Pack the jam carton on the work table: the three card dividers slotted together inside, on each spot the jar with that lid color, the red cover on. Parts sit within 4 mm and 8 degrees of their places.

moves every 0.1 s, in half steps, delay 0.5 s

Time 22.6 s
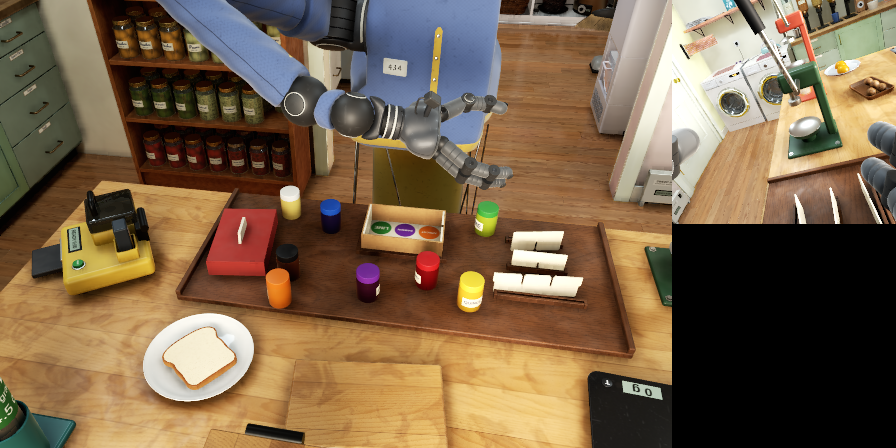C538 R568634477597522496486544411124t500425677i515571678m485571678e408572552

R514516494530512511500t500509500i500488500m500488500
R515514492532514512500t500509500i500488500m500488500
R514514491531514514500t500509500i500488500m500488500
R513514493531514514500t500509500i500488500m500488500
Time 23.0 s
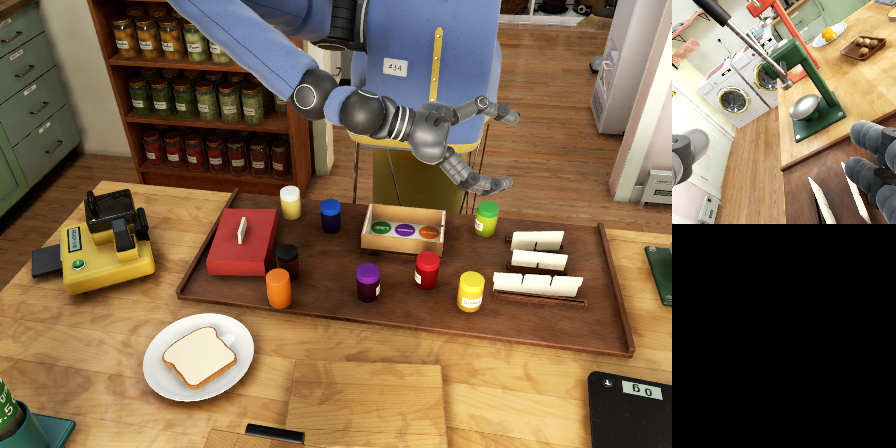C538 R571639475594533496474566429100t500434677i515557678m485557678e412569550

R514514494530516511500t500510500i500489500m500489500e523490490
R514516494530516511500t500511500i500494500m500494500
R514516491529516513500t500512500i500496500m500496500
R514516491529518513500t500512500
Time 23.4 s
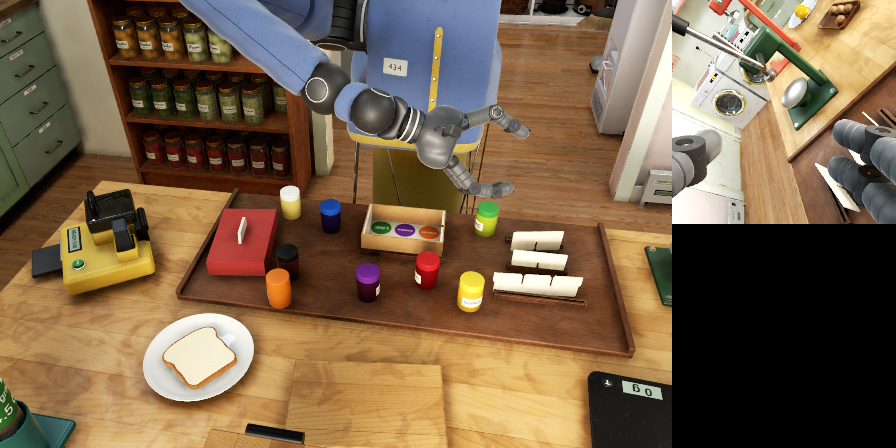C538 R573643473591540496463577447079t500443677i515544678m485544678e415568548

R514516494529518513500t500503499i500496499m500496499
R514516494528520512500t500511497i500490497m500490497
R515514492528520512500t500503499i500498499m500498499
R514514491528520512500t500512498i500494499m500494499
